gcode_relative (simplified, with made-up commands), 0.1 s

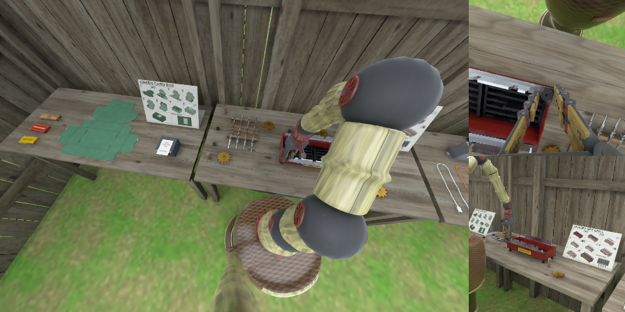R 391 -194 133, 1 0 -100, 6 100 1, 33. Base. Camera 39 177 922, 46 -9 -88, -18 -98 0

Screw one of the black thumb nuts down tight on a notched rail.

G91 G1 X0.0 Y0.0 Z0.0 A-0.2 B0.1 C11.6 S33.4
